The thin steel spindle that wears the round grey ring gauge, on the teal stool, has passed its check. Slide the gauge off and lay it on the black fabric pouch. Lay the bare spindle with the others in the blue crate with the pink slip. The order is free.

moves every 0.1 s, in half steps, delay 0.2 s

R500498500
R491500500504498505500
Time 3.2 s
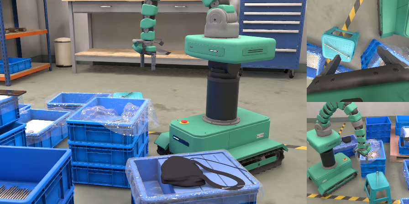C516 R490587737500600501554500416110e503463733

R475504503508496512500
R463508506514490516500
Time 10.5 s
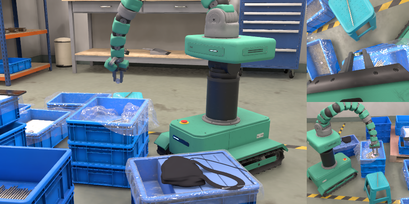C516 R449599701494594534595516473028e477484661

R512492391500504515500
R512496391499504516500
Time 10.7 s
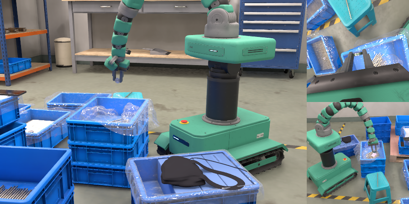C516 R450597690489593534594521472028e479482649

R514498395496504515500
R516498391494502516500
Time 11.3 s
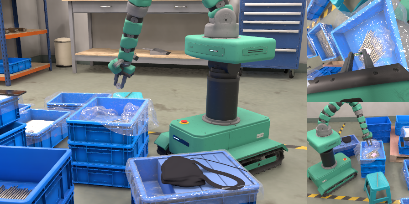C516 R455597655473592529587536467028e488480618

R531498389487502515500
R535498389484502514500
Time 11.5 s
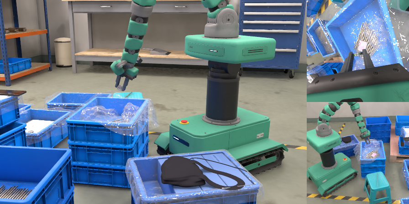C516 R458597643468591526584540464028e492480610

R539498392483502512500
R541498391483502510500
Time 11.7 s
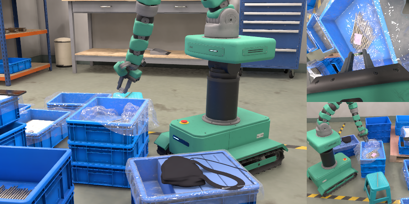C516 R462597631463591521582542461028e496479603

R543498392482502508500
R546498393480500509500
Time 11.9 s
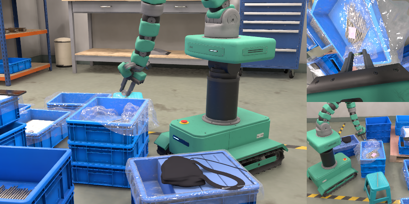C516 R466597620460590516580543458028e501478597

R549498394477500508500
R553498395478502505500
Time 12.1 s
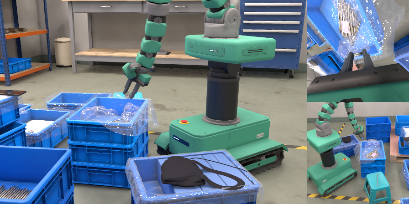C516 R471597608457589510578543454028e506478592

R554498396477502504500
R559498398477500502500
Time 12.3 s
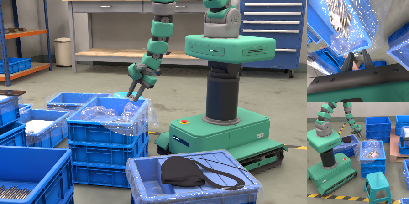C516 R476596597454589504576541450028e510478588

R560496400476500500500
R563498401475500498500
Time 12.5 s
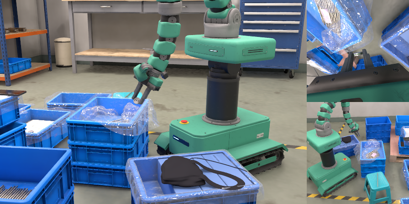C516 R482596586453588497576538447028e514478584

R564502400475500498500
R565510402476500496500
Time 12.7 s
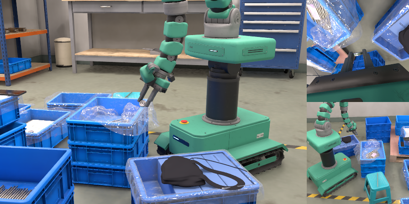C516 R489596575453588490575533443028e518478581

R565516407475500494500
R563526407474498492500
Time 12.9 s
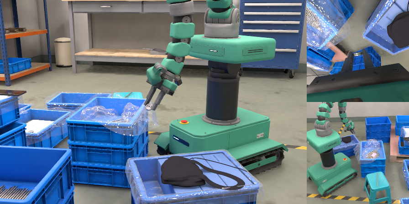C516 R496598565454587483575528440028e522480577

R563536407475498489500
R560548414477500488500
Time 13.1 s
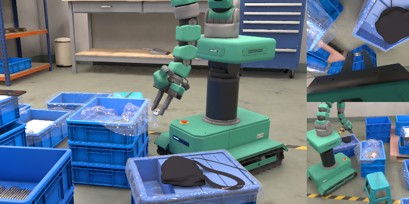C516 R503601555457587475576521438028e525484575

R557560423477500488500
R553572432480498489500e509588511
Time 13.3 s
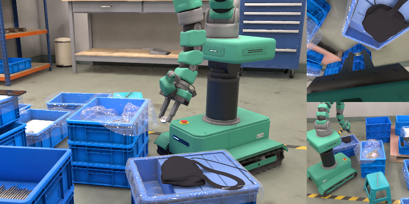C516 R510606545460586469576513437028e528489571

R546578437485498491500e531590501
R541592446490498493500
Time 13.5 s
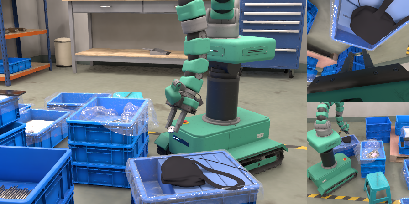C516 R516613538464586463577505436028e530498570

R530592451
R514580463496500502500
